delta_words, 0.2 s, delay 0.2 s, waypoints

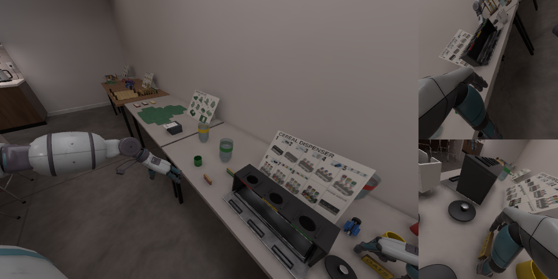R 612 659 166, -1 100 -1, -58 0 82, 60, tips 21 3 153, 21 112 154, 8 55 93. L -228 578 492, 1 97 22, -100 -1 9, 119, tips 21 14 152, 30 -129 154, 6 -127 155. Base. Camera 687, 0 56 83, 100 0 0

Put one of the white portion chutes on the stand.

R up 16 open 1t500500500i500501500m500500500 L right 13 up 2 near 10 tipaway 0 close 8t500493501i500507500m500505499 B500500500
